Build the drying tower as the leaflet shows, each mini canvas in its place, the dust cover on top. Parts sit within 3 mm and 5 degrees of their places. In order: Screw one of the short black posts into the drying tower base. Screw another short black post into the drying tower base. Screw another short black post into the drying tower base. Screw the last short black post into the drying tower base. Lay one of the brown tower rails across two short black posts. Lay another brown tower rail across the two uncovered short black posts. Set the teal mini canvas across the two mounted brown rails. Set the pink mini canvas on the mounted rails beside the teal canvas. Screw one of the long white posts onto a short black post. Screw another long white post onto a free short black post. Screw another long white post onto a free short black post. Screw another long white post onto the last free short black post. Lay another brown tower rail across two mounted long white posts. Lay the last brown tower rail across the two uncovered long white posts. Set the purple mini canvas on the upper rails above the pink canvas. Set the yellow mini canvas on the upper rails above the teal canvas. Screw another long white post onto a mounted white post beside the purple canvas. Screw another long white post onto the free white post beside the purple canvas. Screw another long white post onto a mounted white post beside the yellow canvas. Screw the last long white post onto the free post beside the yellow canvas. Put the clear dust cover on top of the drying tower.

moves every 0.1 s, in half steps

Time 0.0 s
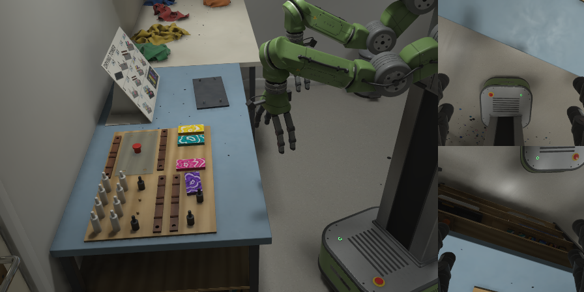C536 R556674583500600500539500408126t518426647i518574647m482574647r482426647e629638583 L530674495500600500460500592126t518574647i518426647m482426647r482574647e605628493

R503498499 L503498499t500499500i500501500m500501500r500499500
L511498487500494500500t500494500i500506500m500506500r500494500
L521496470500486500500t500488500i500512500m500512500r500488500
L536492444500474500500t500489500i500511500m500511500r500489500
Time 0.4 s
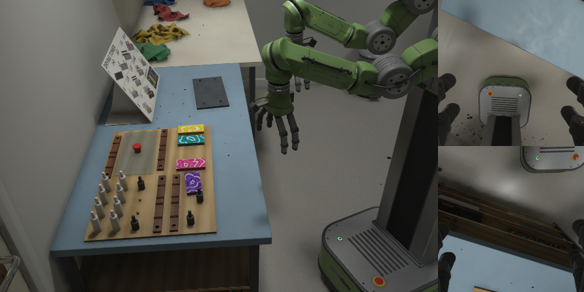C536 R556674583500600500539500408126t518426647i518574647m482574647r482426647e629638583 L532674491500600500454500589113t518565647i518436647m482436647r482565647e607629492

L550490420501460498500t500491500i500511500m500511500r500489500
L565490402501444498500t500494500i500511500m500511500r500489500
L574488391504432497500t500495500i500511500m500511500r500489500
L576488392504426497500t500495500i500511500m500511500r500489500e552500456
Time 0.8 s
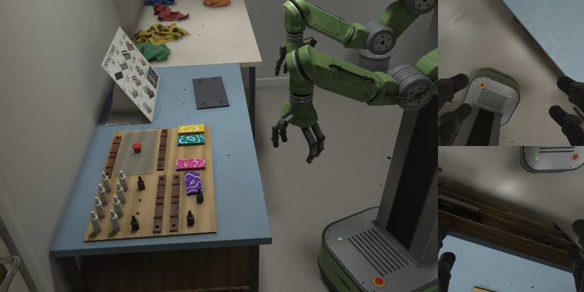C536 R556674583500600500540500408126t518426647i518574647m482574647r482426647e629638583 L545672471500600502422499563091t518556647i518449647m482449647r482551647e615634484

L573488398502426496500t500493500i500511500m500511500r500489500e551488462
L574490407502424496500t500492500i500511500m500511500r500489500e549484468
L572490415502424496500t500492500i500511500m500511500r500488500e547486472
L569490420504424497500t500491500i500512500m500512500r500488500e545486475
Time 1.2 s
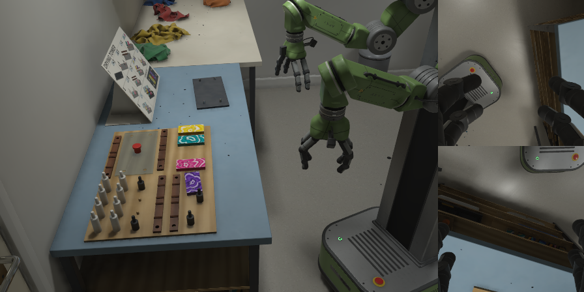C536 R556674583500600500539500408126t518426647i518574647m482574647r482426647e629638583 L558670455500600504402499521071t518547647i518460647m482460647r482540647e626632477

L569490422503426499500t500491500i500512500m500512500r500488500e543486479
L567492426503426499500t500492500i500505500m500505500r500495500e542486482
L567492430503426499500t500489500i500506500m500506500r500494500e540484486
L567492435503424499500t500488500e539486488
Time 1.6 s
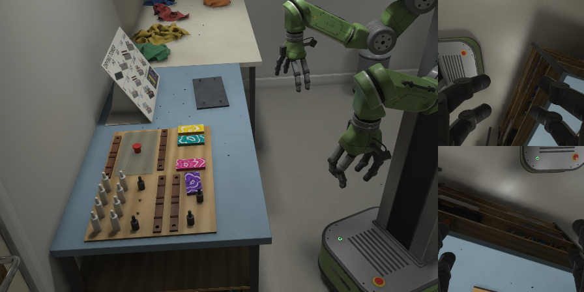C536 R556674583500600500539500408126t518426647i518574647m482574647r482426647e628638583 L571668439497600506405499468050t518536647i518470647m482470647r482530647e635629474

L568490437503424499500t500497499i500507498m500507498r500493498e537486491
L566490441502426501500t500489497i500519495m500519495r500482495e537488493
L565490443500426500500t500497499i500503499m500503499r500497499e532498493
L566492445502426501500t500490498i500508498m500508498r500492498e531500495
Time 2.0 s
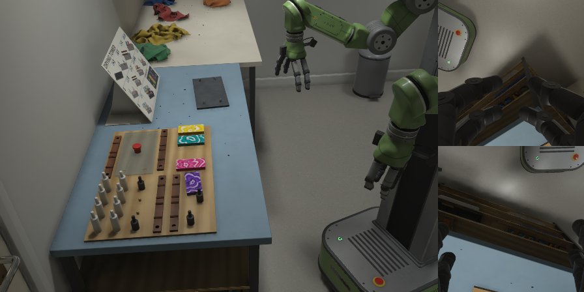C536 R556674583500600500539500408126t518426647i518574647m482574647r482426647e628638583 L586666425493600505441500420027t518525645i518482644m482482644r482518644e643627472

L568492446502426501500t500502501i500490502m500490502r500510502e529504496
L567492448501426503500r500508502e527506495
L567494452499424502500e526510497
L567492452500424500500e525504499
